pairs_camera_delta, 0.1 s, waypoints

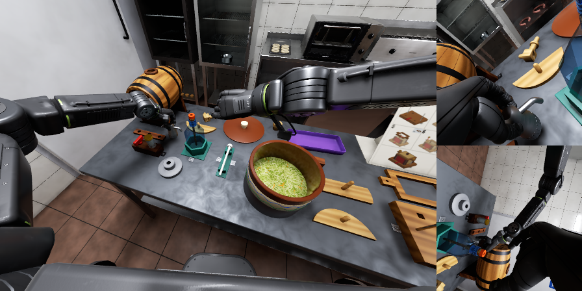R 20 -94 403, -21 -21 95, -97 19 -17, 36, tips 13 6 105, 13 73 106, 5 37 62, -8 33 55, -18 33 50. L -221 -90 680, 2 65 76, -24 74 -63, 21, tips 13 -22 104, 19 -55 106, 5 -55 106, -9 -36 47, -18 -35 43. Base. Head 3 49. Camera 548, 0 -66 -75

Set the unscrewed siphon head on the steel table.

R: position x=+1 y=+0 z=+0 rotation rx=-0.1 ry=+0.0 rz=+0.4 grip=-1 index index_x=+0 index_y=+0 index_z=+0 middle middle_x=+0 middle_y=+0 middle_z=+0 ring ring_x=+0 ring_y=+0 ring_z=+1 little little_x=+0 little_y=+0 little_z=+0 | L: position x=+0 y=+23 z=+25 rotation rx=+0.3 ry=+0.2 rz=+0.4 grip=-14 thumb thumb_x=+1 thumb_y=-21 thumb_z=-7 index index_x=-1 index_y=+11 index_z=-3 middle middle_x=+0 middle_y=+10 middle_z=-4 ring ring_x=+0 ring_y=+0 ring_z=+0 little little_x=+0 little_y=+0 little_z=+0 | base forward=+0 left=+0 turn_left=+0.0 | head pan=-0.1 tilt=-0.1
